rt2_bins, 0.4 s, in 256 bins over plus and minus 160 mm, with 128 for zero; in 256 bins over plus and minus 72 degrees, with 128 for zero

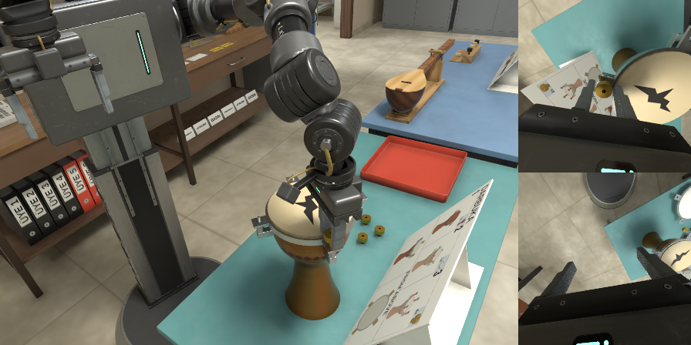R 360 -143 545, 0 0 -100, 0 100 0, 110. L 664 143 311, 0 0 -100, -94 35 0, 35. Base. Camera 989 -207 780, -69 45 -57, 60 79 -10

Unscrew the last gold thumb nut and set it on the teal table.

0 128 128 128 128 128 128 0 129 128 128 128 128 128 207 128 128 128
